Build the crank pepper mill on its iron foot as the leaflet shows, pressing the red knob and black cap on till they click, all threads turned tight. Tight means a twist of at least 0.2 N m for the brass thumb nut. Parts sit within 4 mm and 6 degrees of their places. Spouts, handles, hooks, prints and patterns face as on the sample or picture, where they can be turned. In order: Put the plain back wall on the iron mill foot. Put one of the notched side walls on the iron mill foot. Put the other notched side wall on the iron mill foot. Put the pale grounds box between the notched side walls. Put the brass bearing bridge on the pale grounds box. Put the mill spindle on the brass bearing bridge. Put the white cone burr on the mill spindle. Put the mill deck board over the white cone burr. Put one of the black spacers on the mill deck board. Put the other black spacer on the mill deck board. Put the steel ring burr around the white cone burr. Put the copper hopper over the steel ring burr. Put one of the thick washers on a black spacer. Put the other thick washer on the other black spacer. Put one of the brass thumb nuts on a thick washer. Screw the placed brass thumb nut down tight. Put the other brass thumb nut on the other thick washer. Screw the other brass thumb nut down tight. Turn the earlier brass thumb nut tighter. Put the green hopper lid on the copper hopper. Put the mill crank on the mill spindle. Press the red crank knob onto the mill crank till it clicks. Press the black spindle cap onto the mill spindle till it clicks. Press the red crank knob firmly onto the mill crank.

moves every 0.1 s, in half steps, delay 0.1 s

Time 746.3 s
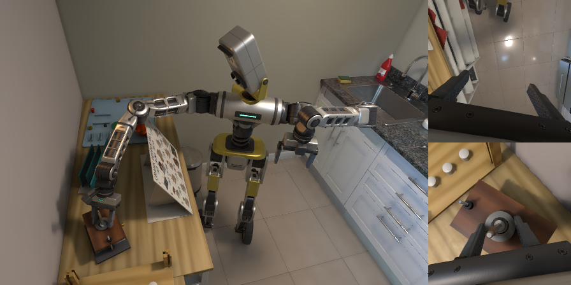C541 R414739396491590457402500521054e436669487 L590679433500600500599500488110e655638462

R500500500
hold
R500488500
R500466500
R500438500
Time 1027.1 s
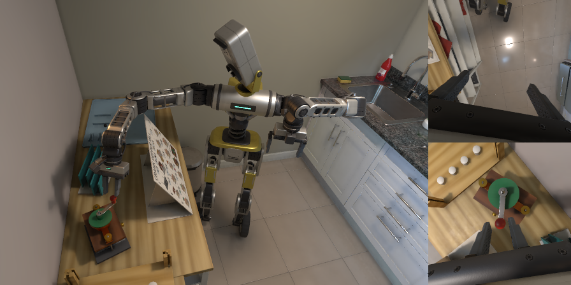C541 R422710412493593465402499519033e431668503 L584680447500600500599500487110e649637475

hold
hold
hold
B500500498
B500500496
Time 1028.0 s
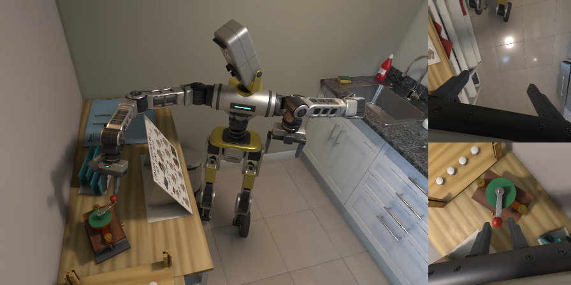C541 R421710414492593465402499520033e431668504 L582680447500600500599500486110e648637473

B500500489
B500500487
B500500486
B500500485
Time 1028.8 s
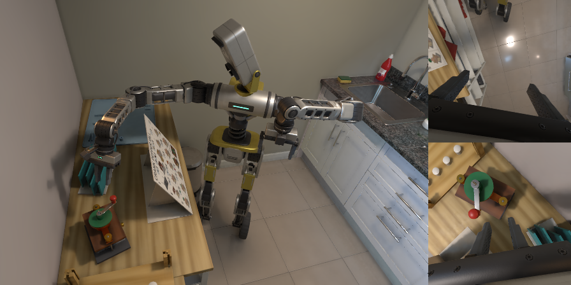C541 R411710425489593466404499528033e428668514 L575680445500600500598500478110e642637466

B500500482
B500500482
B500500483
B500500483
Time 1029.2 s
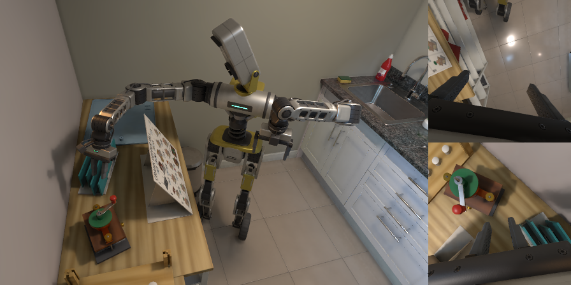C541 R405710433488593466406499533033e427668521 L569680444500600500596500473110e638637461

B500500483
B500500483
B500500485
B500500486
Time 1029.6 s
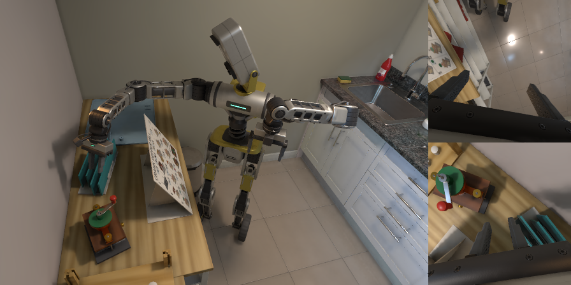C541 R399710440486593467407499538033e426668527 L564680443500600500595500468110e634637457

B500500487
B500500488
B500500489
B500500491
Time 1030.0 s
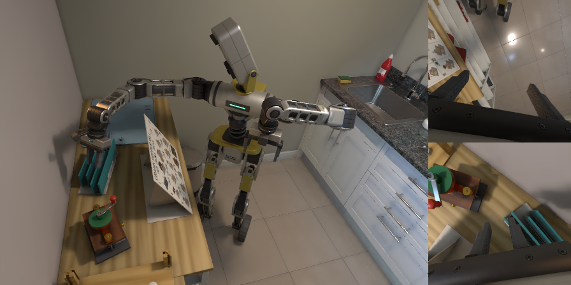C541 R395710446485593468409499542033e425668532 L560680443500600500593500464110e630637454

B500500493
B500500494
hold
B500500498
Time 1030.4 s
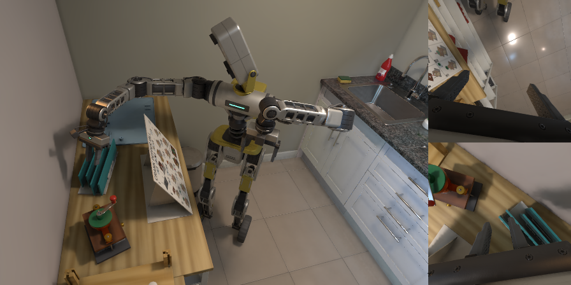C541 R393710450484593468410499544033e425668535 L558680443500600500592500462110e628637452

hold
B500500499
B500500498
B500500497
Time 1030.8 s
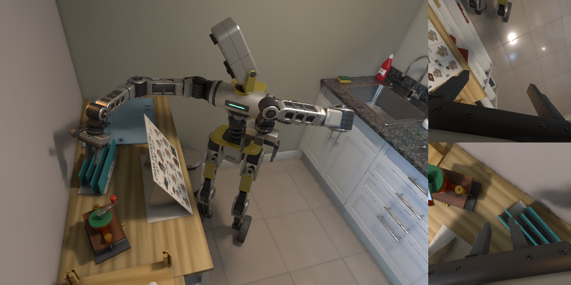C541 R392710451484593468410499544033e425668536 L557680443500600500592500462110e628637452

B500500497
B500500496
B500500495
B500500494
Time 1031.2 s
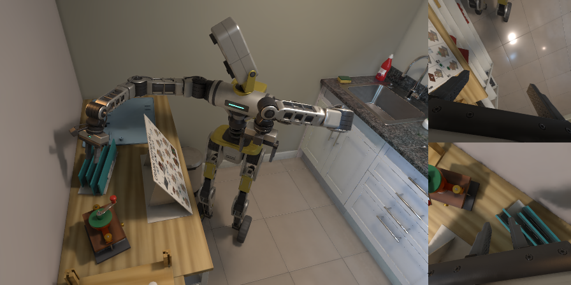C541 R392710453483593468411499545033e425668537 L556680443500600500592500461110e627637451

B500500493
B500500493
B500500493
B500500492
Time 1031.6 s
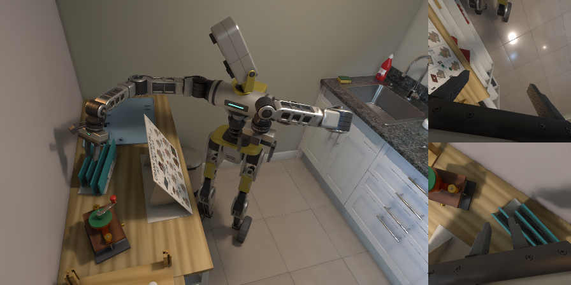C541 R390710456483593469412499547033e425668540 L554680443500600500591500459110e625637450

B500500491
B500500491
B500500491
B500500491
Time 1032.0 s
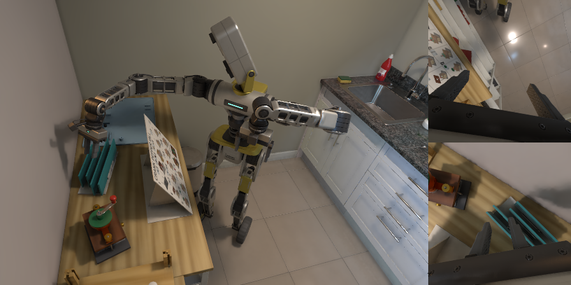C541 R387710460482593469413499549033e425668543 L552680443500600500590500456110e623637448

B500500492
B500500492
B500500491
B500500491
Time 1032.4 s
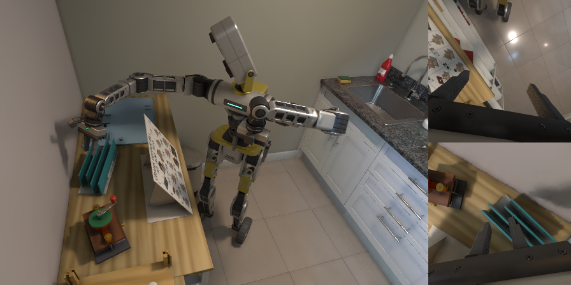C541 R385710464481593470414499551033e425668546 L549680443500600500589500454110e620637446

B500500492
B500500493
B500500493
B500500494
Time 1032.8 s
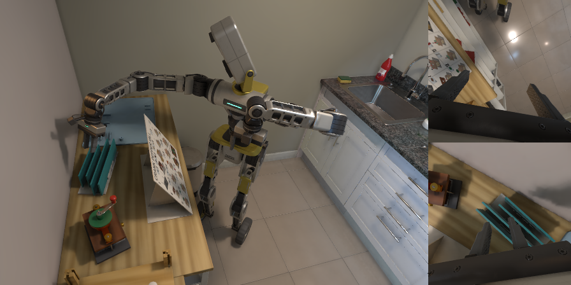C541 R384710468480593470415499553033e425668549 L547680443500600500588500452110e618637445

B500500495
B500500495
B500500496
B500500497
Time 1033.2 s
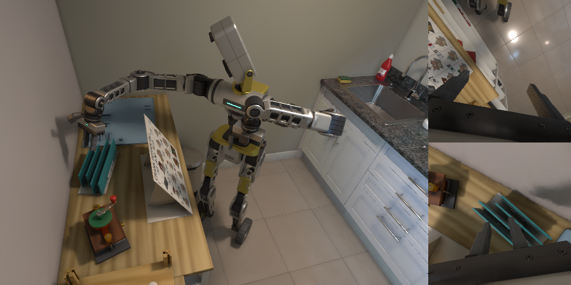C541 R382710471480593470416499555033e425668551 L545680443500600500587500451110e616637444

B500500498
hold
hold
hold
R497504512500508500500
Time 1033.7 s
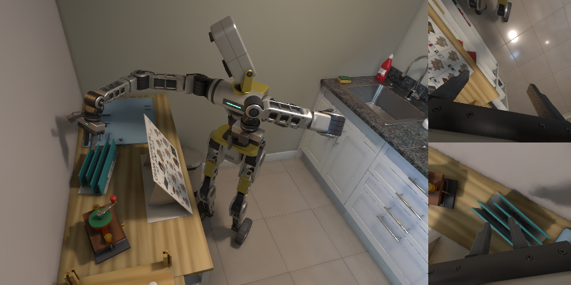C541 R382710472480593470417499555033e425668552 L545680443500600500587500450110e616637443

R493510527500518500500
R488518543500528500500
R485520553500536498500
R484522559500538498500
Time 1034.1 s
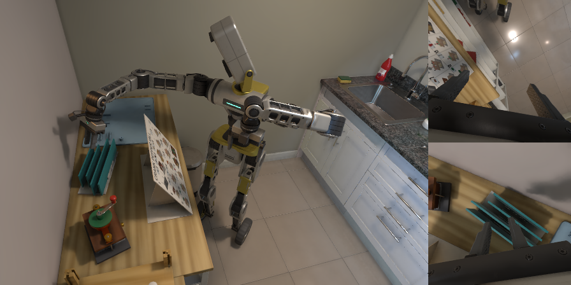C541 R381712477476593473424499564033e424669557 L545680443500600500587500450110e616637443

R486522559502538500500
R486524559502538500500
R486524559500540498500
R486522559500540498500
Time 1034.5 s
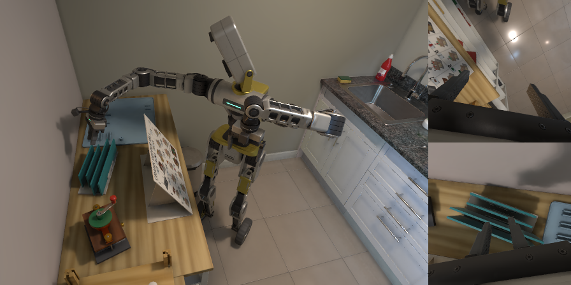C541 R378717489470594481445499583033e424671565 L545680443500600500587500450110e616637443

R486522559500538500500
R486522559500538500500
R486522559500538498500
R488522559500538498500
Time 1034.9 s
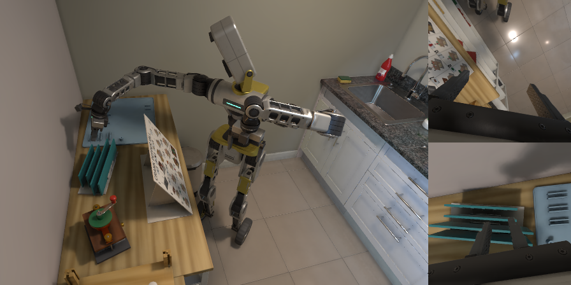C541 R375721502467594490471500596033e425672572 L545680443500600500587500450110e616637443

R488522559500540498500
R488522559502540498500
R488524559502538500500
R488524559500538500500
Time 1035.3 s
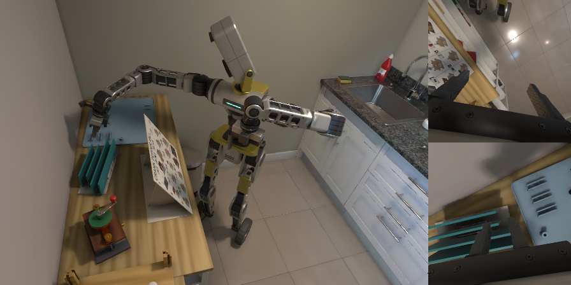C541 R372726515467594500500500600033e426673577 L545680443500600500587500450110e616637443

R488522559500538500500
R488522559500538498500
R488522557500538498500
R488522559500540500500
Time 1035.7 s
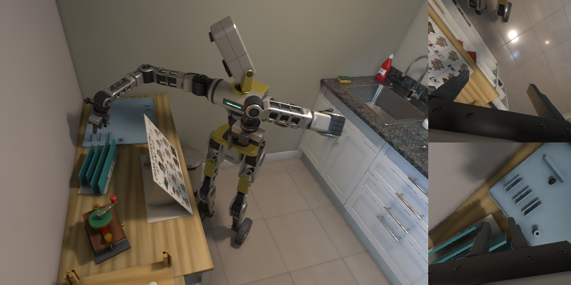C541 R369731527468594510528500596033e427674582 L545680443500600500587500450110e616637443

R488522559500540500500
R488522559500538500500
R490522557500538498500
R490522557498538500500
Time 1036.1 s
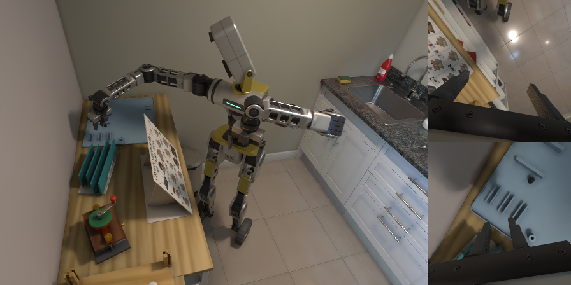C541 R367736540473594518554500584033e428675585 L545680443500600500587500450110e616637443

R490522557498538500500
R490522559500538500500
R490522557500538500500
R490522557500540500500
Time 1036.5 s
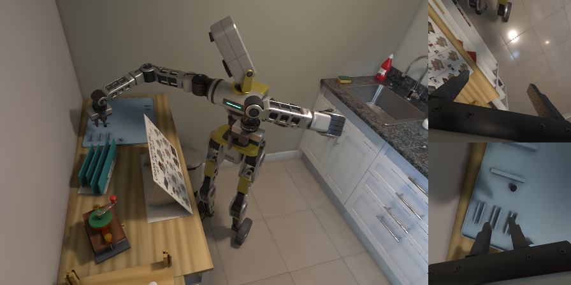C541 R365741552479595524576500565033e429675586 L545680443500600500587500450110e616637443

R490522557500540500500
R490522555498538500500
R491522553498536500500
R491528551500536500500
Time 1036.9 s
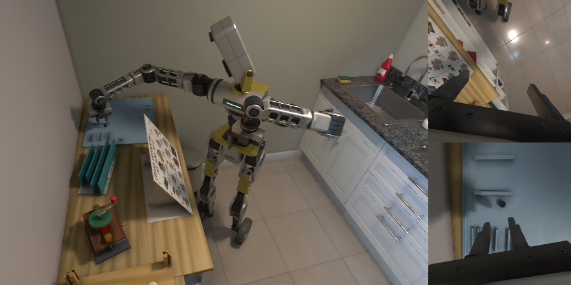C541 R363745564487595528591500541033e429676586 L545680443500600500587500450110e616637443

R492532543500532500500
R495528528500518500500
R499520510
hold
